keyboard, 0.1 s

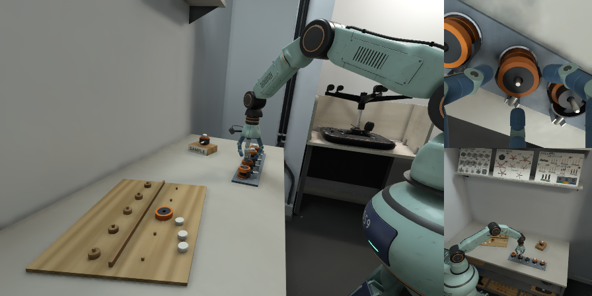R 147 312 946, 0 100 -1, 29 1 96, 58, tips 0 -37 147, 32 19 147, -33 18 147. Base. Camera 391, 2 29 96, 100 -9 0

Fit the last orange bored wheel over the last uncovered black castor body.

> a2 r6 s3
